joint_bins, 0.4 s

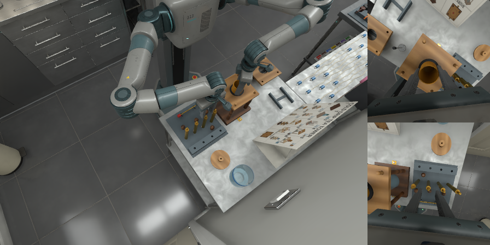R joints 96 46 -89 120 -84 92 -106, 515 -211 989, 0 0 -100, 0 -100 0, 44. L joints 106 18 -97 112 -77 82 -42, 495 1 1013, 0 0 -100, 71 -70 0, 57. Torso joints 684. Base. Camera 805 -566 1901, -31 23 -92, 56 83 2

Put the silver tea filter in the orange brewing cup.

128 128 128 128 128 128 128 88 128 128 128 128 128 128 128 147 128 128 128 128
